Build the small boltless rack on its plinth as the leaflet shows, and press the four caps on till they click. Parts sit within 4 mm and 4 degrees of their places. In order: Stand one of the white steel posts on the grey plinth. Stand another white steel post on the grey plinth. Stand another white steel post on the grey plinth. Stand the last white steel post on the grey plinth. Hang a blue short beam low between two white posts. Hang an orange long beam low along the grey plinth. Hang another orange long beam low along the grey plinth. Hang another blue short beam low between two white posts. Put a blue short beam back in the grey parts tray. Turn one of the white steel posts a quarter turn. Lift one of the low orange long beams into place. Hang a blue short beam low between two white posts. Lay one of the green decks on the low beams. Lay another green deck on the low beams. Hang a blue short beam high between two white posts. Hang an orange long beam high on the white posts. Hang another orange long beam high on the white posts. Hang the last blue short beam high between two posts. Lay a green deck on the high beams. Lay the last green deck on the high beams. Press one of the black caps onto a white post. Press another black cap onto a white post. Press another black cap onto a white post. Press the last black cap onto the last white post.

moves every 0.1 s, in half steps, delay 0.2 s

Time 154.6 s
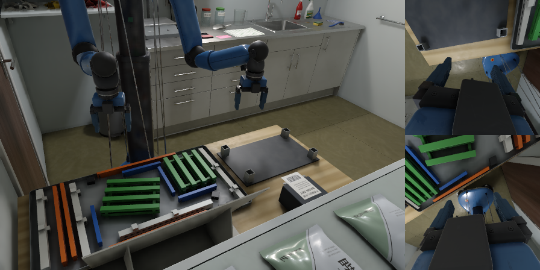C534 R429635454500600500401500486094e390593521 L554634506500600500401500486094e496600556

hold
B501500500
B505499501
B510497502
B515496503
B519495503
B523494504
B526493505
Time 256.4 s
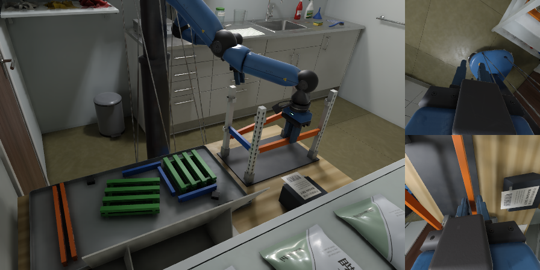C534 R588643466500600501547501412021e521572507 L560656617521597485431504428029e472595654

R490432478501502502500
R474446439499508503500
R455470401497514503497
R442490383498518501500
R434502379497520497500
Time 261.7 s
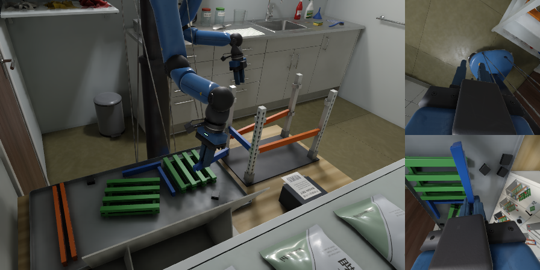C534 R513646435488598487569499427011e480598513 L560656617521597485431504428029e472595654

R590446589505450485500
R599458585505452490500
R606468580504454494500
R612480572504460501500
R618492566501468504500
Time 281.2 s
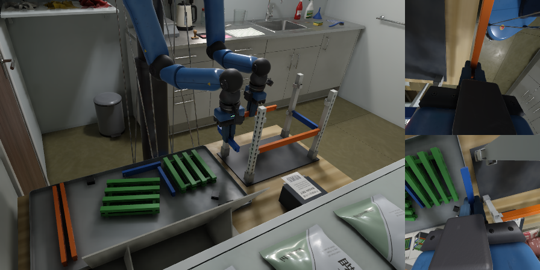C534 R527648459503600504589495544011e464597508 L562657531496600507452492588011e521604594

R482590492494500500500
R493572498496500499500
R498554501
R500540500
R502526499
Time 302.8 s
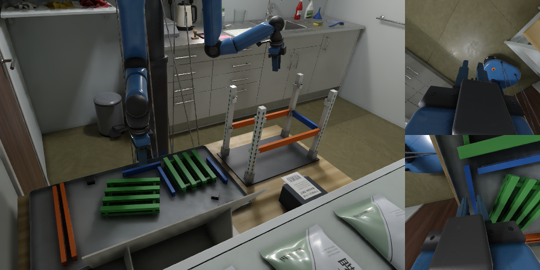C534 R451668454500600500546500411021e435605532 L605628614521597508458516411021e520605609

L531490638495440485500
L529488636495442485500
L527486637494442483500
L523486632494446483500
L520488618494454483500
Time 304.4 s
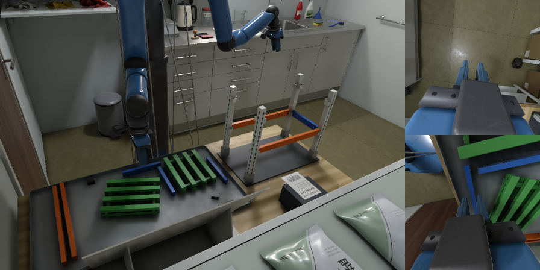C534 R451668454500600500546500411021e435605532 L617623673534592519544503410021e535601623

R499524498
R498532501502500499500
R500534500
R500530500
R500524500
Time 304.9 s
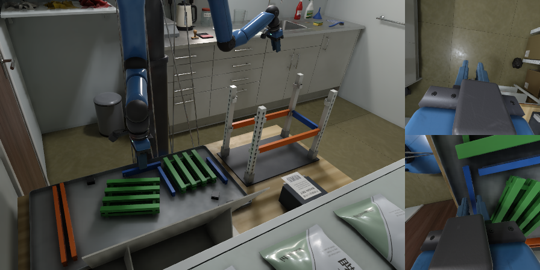C534 R451675454500600501546501411021e436605531 L617623673534592519544503410021e535601623

R500518500
R500512500500500500479
hold
hold
hold
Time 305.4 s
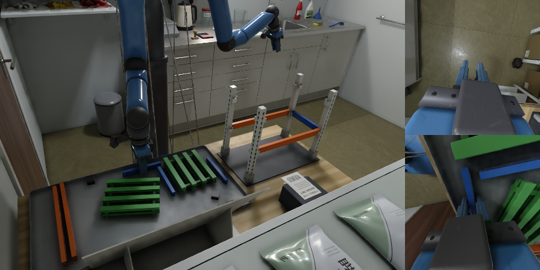C534 R451679454500600501546501411014e436605530 L617623673534592519544503410021e535601623

R500496500
R500480500
R500458500
R500434500
R509420501500496500500
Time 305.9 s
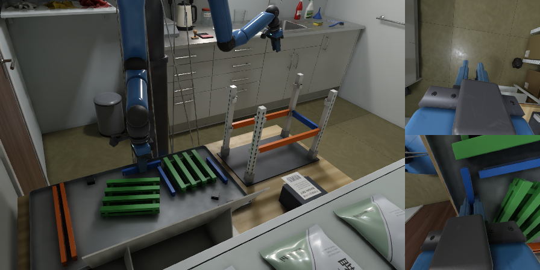C534 R451675454500600501546500411011e436605531 L617623673534592519544503410021e535601623

R544420503502478499500
R583430506503460497500
R612446508505446496500
R626460512505438496500
R630468512502434495500
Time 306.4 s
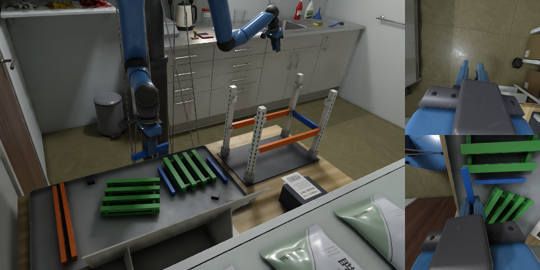C534 R463657454501600501563500422011e436605530 L617623673534592519544502410021e535601623

R633470513502434493500
R633472513501434491500
R633470513498434490500
R631470514497434491500
R630470512497436491500
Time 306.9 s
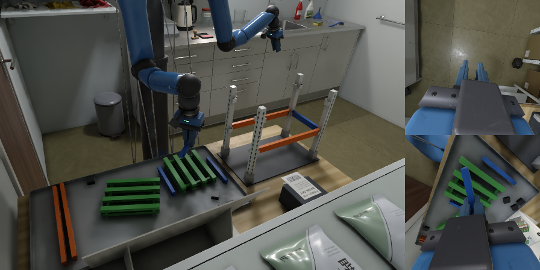C534 R502647458504600504598497479011e449603516 L617623673534592519544503410021e535601623

R620472509497442491500
R603476509497448491500
R575482507497462492500
R548486504498476494500
R524492502499488496500 L498498501
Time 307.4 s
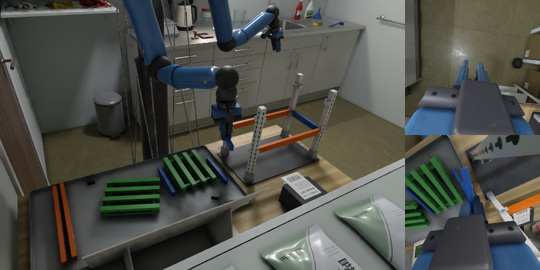C534 R530641460509600504596490526011e463598509 L617623673534592519544503410021e535601623

hold
hold
hold
hold
hold
hold
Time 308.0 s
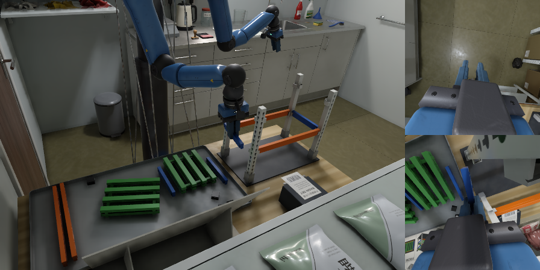C534 R534640461511599504593489534011e467596507 L617623673534592519544503410021e535601623

R499498503497500499500
R499498504497502499500
R512500510498506501500
R526504518
R527504520
R520504518500494500500
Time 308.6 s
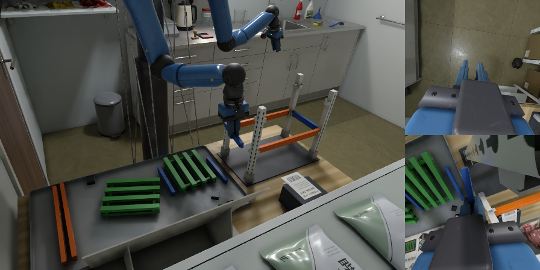C534 R535640462511599503594489532011e467596508 L617623673534592519544503410021e535601623

R516506513500484500500
R514506508500478500500
R510506505502480499500
R508506504501486497500
R504506501499494498500
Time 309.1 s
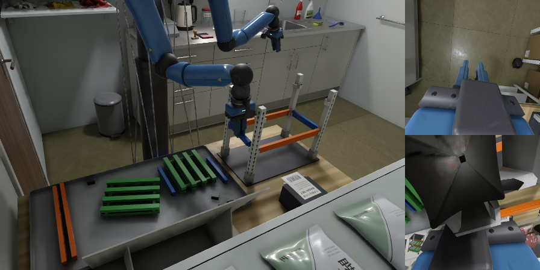C534 R541642466510599503591490541011e470595509 L617623673534592519544503410021e535601623

R502506499
R500508500
R500510500
R500514500
R500514500
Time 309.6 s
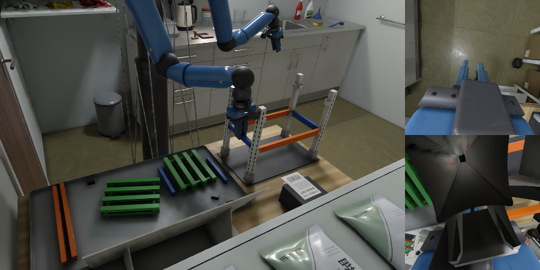C534 R542644466510599504588489546011e471595509 L617623673534592519544503410021e535601623

R500510500
R500506500
hold
hold
hold
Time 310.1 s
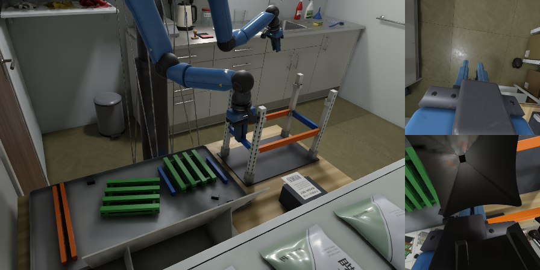C534 R542647466510599505588489546011e471595508 L617623673534592519544503410021e535601623

hold
hold
R500502500500500500510
hold
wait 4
R498488501
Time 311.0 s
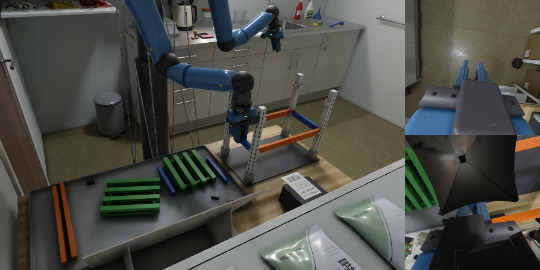C534 R542647466510599505588489546021e471595508 L617623673534592519544503410021e535601623

R496470499
R492452496
R489438493498504501500
R470446481498518507500
R438472463500540513500
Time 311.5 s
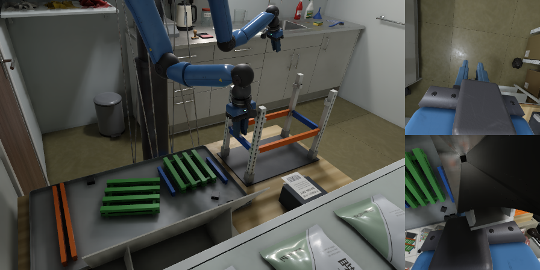C534 R541638465510599504589489545021e470595508 L617623673534592519544503410021e535601623

R413500449499558515540
R403520444497564516540
R400532441495566517540
R397536440495568517540
R395538440495568515528
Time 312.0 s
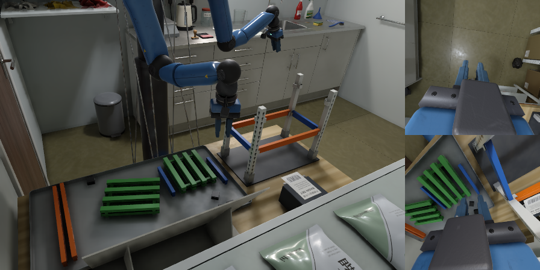C534 R521637454499600501600501502033e465596506 L617623673534592519544503410021e535601623

R393538441492566514500
R391538442490566514500
R389538441490566512500
R387538441489564510500
R387538441486562509500
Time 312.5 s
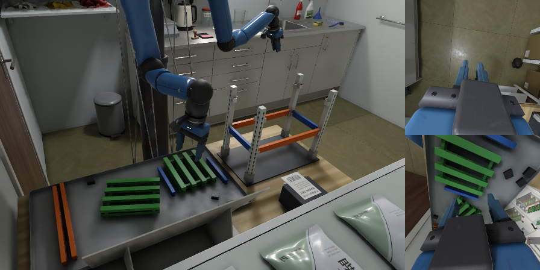C534 R489648436485599499576511436068e454598503 L617623673534592519544502410021e535601623

R388538443486562509500
R389538447486560507500
R397540452485554505500
R412542458484546504500
R438542470488532502500
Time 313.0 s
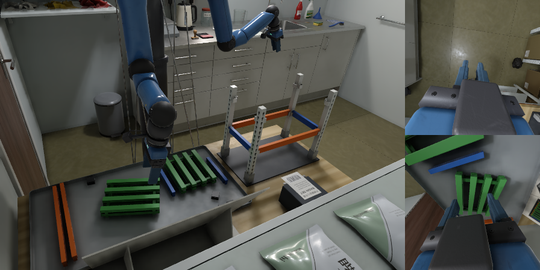C534 R458659422478597499529505404068e447598498 L617623673534592519544502410021e535601623

R465538485494518502500
R487526494496506501500
hold
R500502500
R500500500500500500500
